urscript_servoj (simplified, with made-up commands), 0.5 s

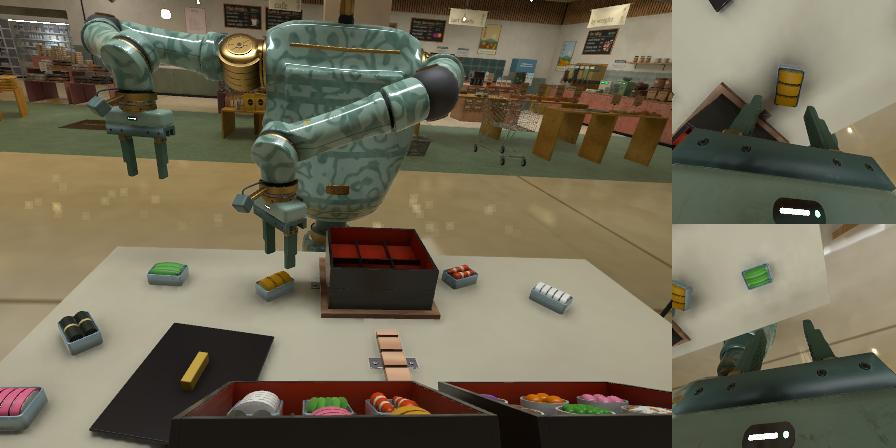R joints 53 101 -51 136 122 -99 -104, 290 -401 212, 1 0 -100, -13 -99 0, 52. L joints 94 -14 -112 73 119 -82 58, 397 -127 88, 0 1 -100, -79 -61 0, 60. Torso joints 359. Base. Camera 1019 -78 447, -90 8 -42, 6 100 7
right: servoj([0.9333, 1.7566, -0.8917, 2.3783, 2.1371, -1.7267, -1.8169])
right: rq_move(135)
left: servoj([1.6474, -0.2530, -1.9606, 1.2681, 2.0771, -1.4330, 1.0053])
left: rq_move(117)
set_torso([0.359])
set_base([0.000, 0.000, 0.0000])

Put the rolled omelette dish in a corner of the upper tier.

right: servoj([0.9338, 1.7573, -0.8928, 2.3775, 2.1370, -1.7244, -1.8194])
left: servoj([1.5828, -0.3019, -1.9955, 1.1771, 2.0322, -1.3916, 1.0528])
set_base([0.000, 0.000, -0.0003])
